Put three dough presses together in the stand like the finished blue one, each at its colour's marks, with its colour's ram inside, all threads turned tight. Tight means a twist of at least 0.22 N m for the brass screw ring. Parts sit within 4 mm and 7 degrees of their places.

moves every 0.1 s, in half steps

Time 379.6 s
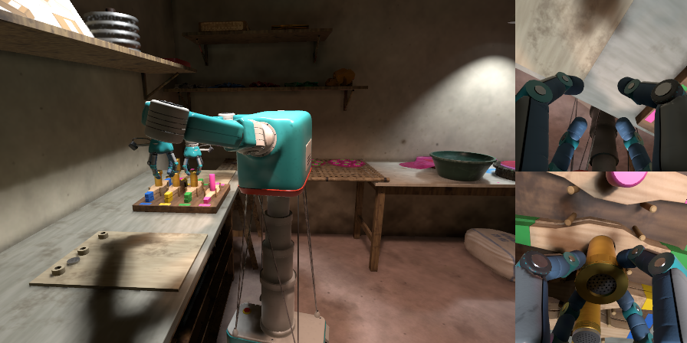C515 R422590594499600500439500421041t500473623i527500623m500528623r473500623e458535656 L417566499500600500405500531045t500529624i530500623m500471623r470500623e444516432

R502504499500512500500t500515494i478500490m500478490r521500491
R502510499500536500500i478500490m500478490r521500490
R502510499500566500500m500479491r520500491
R502510499499592498500i479500491
R502510499497606499500
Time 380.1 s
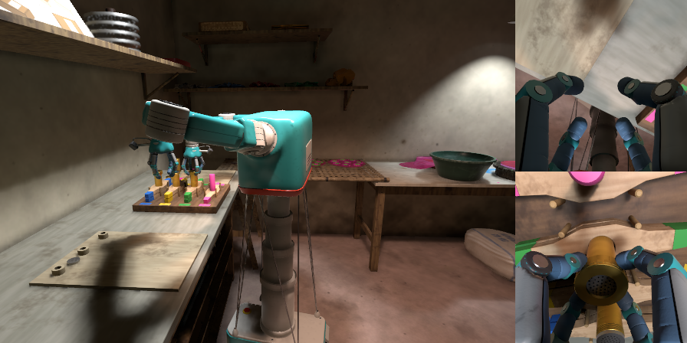C515 R422591594499600500411500455038t500474622i526500622m500526622r474500622e458535656 L417566499500600500405500531045t500529624i530500623m500471623r470500623e444516432

R502510499498608501500
R502510499500608500500
R502510499499608498500
R502510499497610499500
R502510499498608501500e500516500
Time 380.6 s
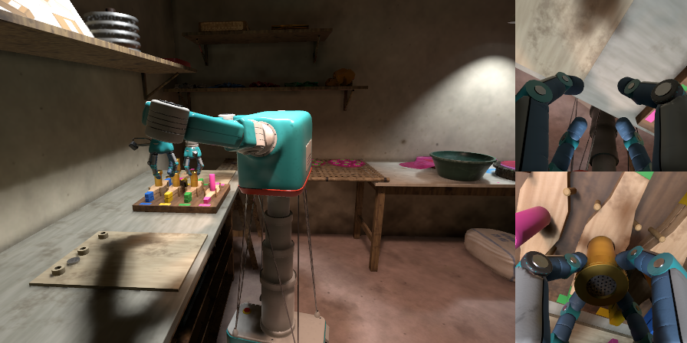C515 R422591594499600500415499552038t500474622i526500622m500526622r474500622e458536656 L417566499500600500405500531045t500529624i530500623m500471623r470500623e444516432

R503510501500608500500e499516498
R501510502499608498500i478500490r521500491e499514498
R500510500497608499500e503516501
R503510501500608500500
R503510501500608500500
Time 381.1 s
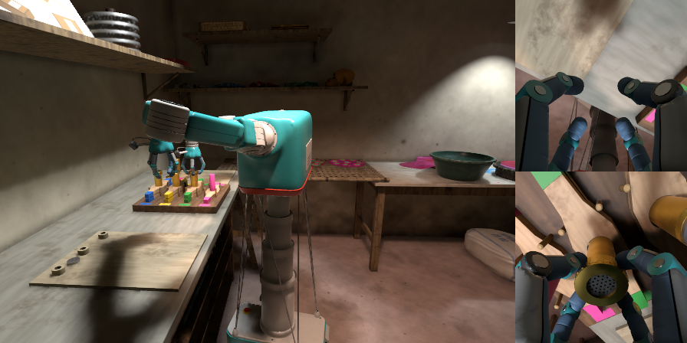C515 R422591594499600500498500600038t500474622i526500622m500526622r474500622e459538656 L417565499500600500405500531045t500529624i530500623m500471623r470500623e444515432

R503510501500608500500
R503510501499610498500
R503510501499610498500
R503510501500608500500
R503510501500608500500
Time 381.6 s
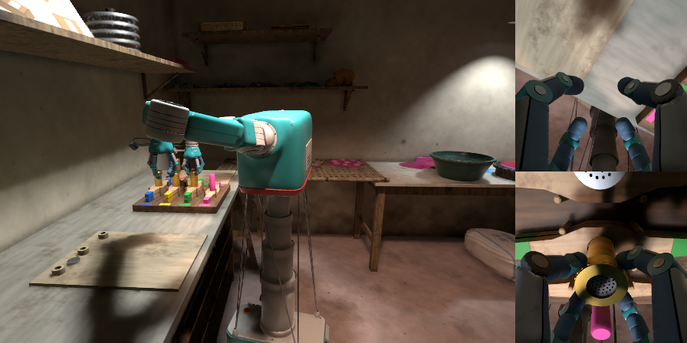C515 R422591594499600500584501555038t500474622i526500622m500526622r474500622e459540656 L417566499500600500405500531045t500529624i530500623m500471623r470500623e444515432

R503510501500608500500
R503510501499608498500
R503510501499608498500
R503510501500608500500
R503510501500608500500
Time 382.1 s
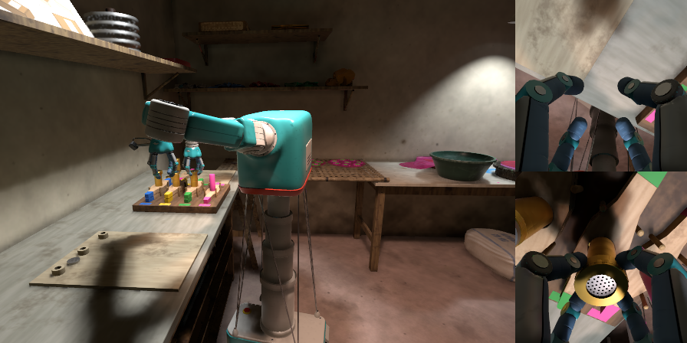C515 R422591594499600500591501459038t500474622i526500622m500526622r474500622e459541656 L417566499500600500405500531045t500529624i530500623m500471623r470500623e444515432

R503510501499608498500
R503510501499610498500
R502510499500610500500
R502510499500608500500
R502510499497602499500t500511496i483500493m500483494r516500494
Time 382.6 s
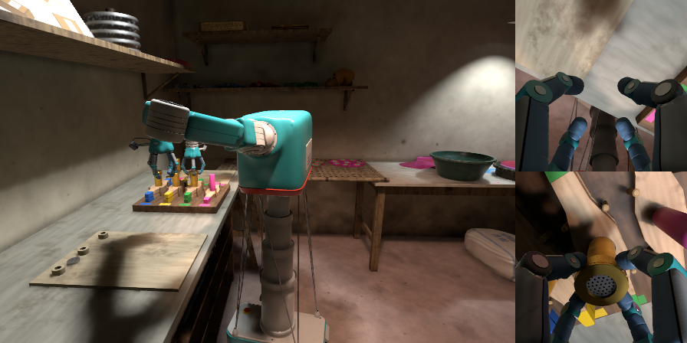C515 R422591594499600500514501401038t500474622i526500622m500526622r474500622e459543655 L417565499500600500405500531045t500529624i530500623m500471623r470500623e444515432

R502510499497572499500t500504498i494500498m500494498r506500498
R502510499500538500500t500499500i501500500m500501500r499500500
Rt500498500i502500500m500502500r498500500
Rt500497500i503500500m500503500r497500500
R502500499500502500500t500496500i503500500m500504500r496500500
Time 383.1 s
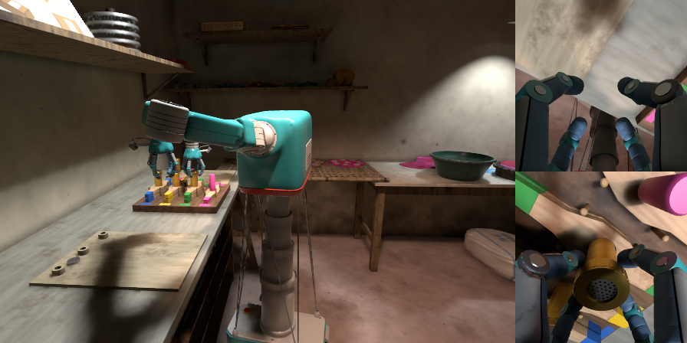C515 R422592594499600500479500402044t500471622i529500622m500529622r471500622e459545655 L416566499500600500405500531045t500529624i530500623m500471623r470500623e444515432

Rt500495501i505500501m500505501r495500501
Rt500495501i505500501m500505501r495500501
R502498499500496500500
R502498499500476500500
R502498499500454500500e500504500
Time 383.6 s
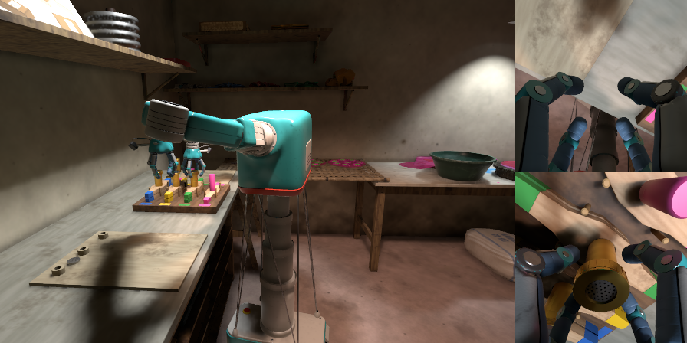C515 R422593594499600500486500401055t500465623i534500623m500534623r466500623e459545655 L416566499500600500405500531045t500529624i530500623m500471623r470500623e444515432

R502496499500428500500i501500500r499500500
R502496499502408499500
R500494500502400499500
R500496500500398500500
R503496501500398500500
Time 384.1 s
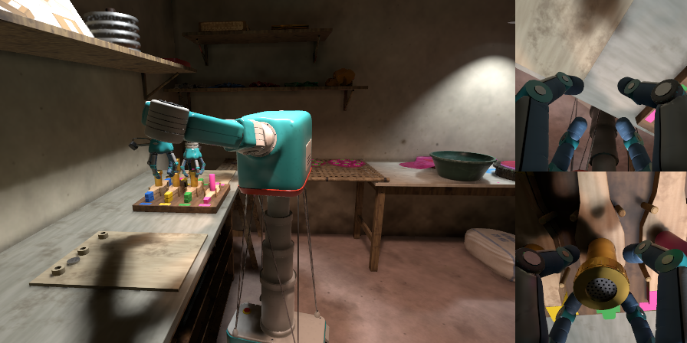C515 R422592594500600500564500423056t500465623i535500623m500535623r465500623e459543655 L417566499500600500405500531045t500529624i530500623m500471623r470500623e444516432

R503496501500398500500
R502496499501398502500
R502496499501398502500
R502496499500398500500
R502496499502400499500
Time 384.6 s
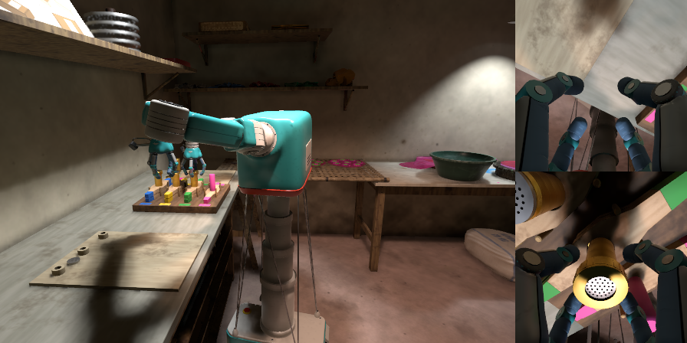C515 R422592594500600500600500509056t500465623i535500623m500535623r465500623e459541656 L417566499500600500405500531045t500529624i530500623m500471623r470500623e444516432

R502496499502400499500
R502494499500398500500
R500494500500398500500
R502496499501398502500
R502496499500398500500
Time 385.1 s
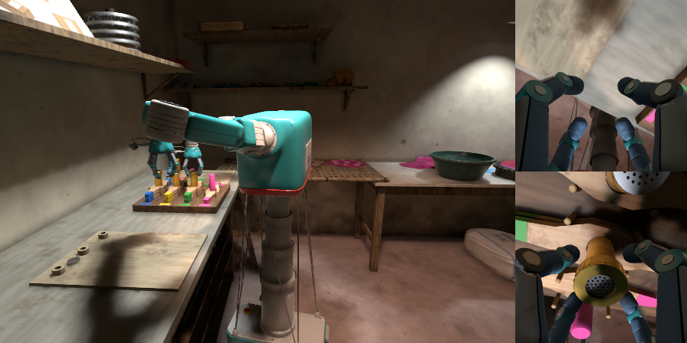C515 R422591594500600500549500587056t500465623i535500623m500535623r465500623e459539656 L417566499500600500405500531045t500529624i530500623m500471623r470500623e444516432

R502496499500398500500
R502496499500400500500
R503496501500398500500t500504500i496500500m500495500r504500500
R501496502502398499500t500505500i495500500r510500500
R502496499503398501500t500505500i495500500m500495500r504500500
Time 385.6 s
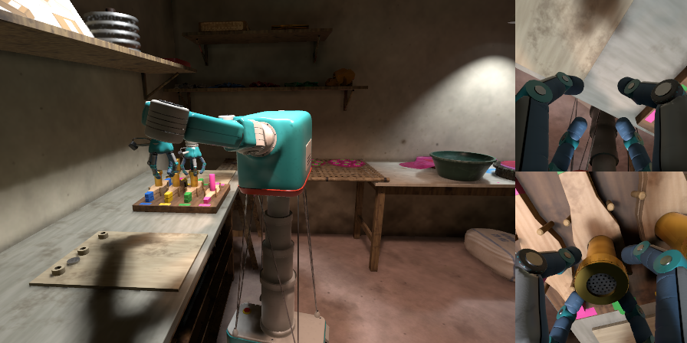C515 R422591594500600500456500590049t500468623i532500623m500532623r469500623e458537656 L417566499500600500405500531045t500529624i530500623m500471623r470500623e444516432

R501494497501400502500t500505500i495500500m500495500r505500500
R502494499500406500500t500505500i495500500m500495500r504500500
R502496499500442500500t500501500i499500500m500498500r501500500
R500500500500482500500t500507497i489500496m500488495r511500496
R500506500500512500500t500514494i480500491m500479490r520500491
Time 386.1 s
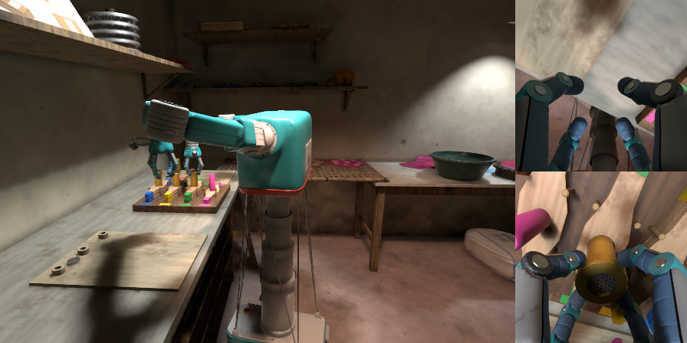C515 R422590594499600500411499546041t500473623i528500623m500528623r473500623e458536656 L417566499500600500405500531045t500529624i530500623m500471623r470500623e444516432

R502512499500534500500t500516493i478500490m500477489r522500490
R502512499500564500500i479500491m500478491
R502510499499590498500t500515494i478500491m500477490r522500490
R502510499499602498500t500516493i477500490m500476489r523500489
R502510499500604500500e503520501
